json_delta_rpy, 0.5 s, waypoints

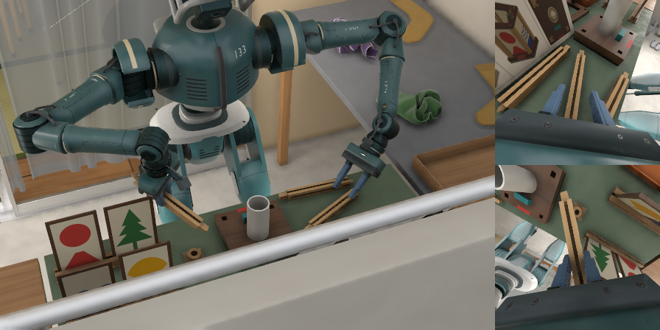R 371 -232 222, -20 9 -97, 64 -74 -20, 23. L 361 280 62, 30 -70 -65, -92 -40 0, 46. Base. Camera 1559 -474 1378, -70 27 -66, 36 93 0

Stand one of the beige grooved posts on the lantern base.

{"right": {"position": {"x": -24.1, "y": 123.8, "z": -9.8}, "rotation": {"roll": -18.2, "pitch": 21.3, "yaw": -23.5}, "grip": 0.00}, "left": {"position": {"x": 0.1, "y": 0.1, "z": 0.0}}, "base": {"forward": -0.2, "left": -0.1, "turn_left": 0.0}}
